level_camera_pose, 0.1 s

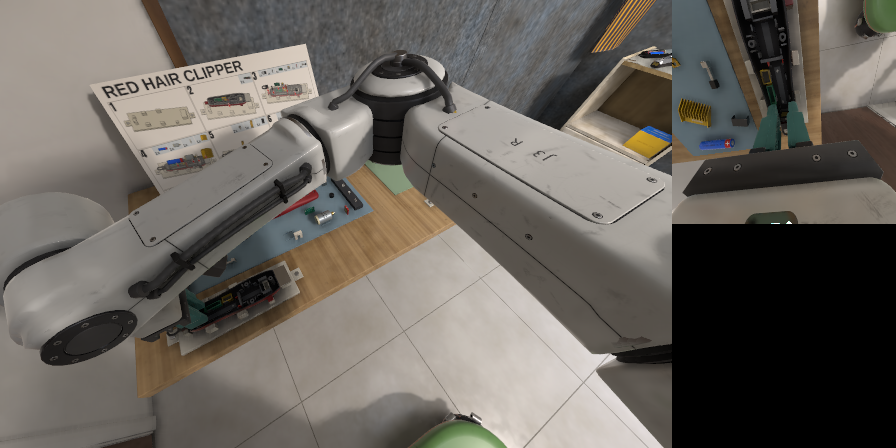R -236 394 98, 0 100 0, 50 1 -87, 15. Base. Head -28 54. Camera 1298, 0 81 58, 100 0 0
R441598274500600500550501413015 B500500500 E500500

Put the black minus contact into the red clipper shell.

R441599274500600500550501413009
